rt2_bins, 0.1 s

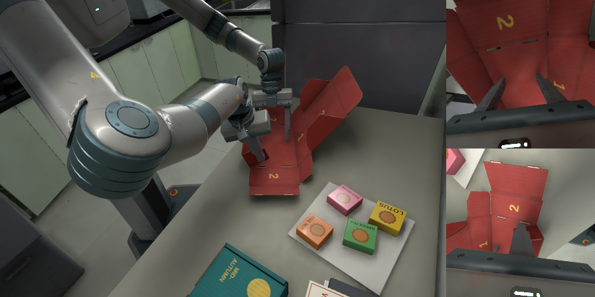R 488 -148 55, 20 16 -97, -98 4 -20, 0. L 532 -10 17, -2 -26 -97, 100 -9 0, 80. Base. Camera 524 -706 585, -19 74 -65, 98 10 -18

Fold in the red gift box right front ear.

0 122 137 125 123 130 127 255 128 128 128 128 128 128 95 128 128 128
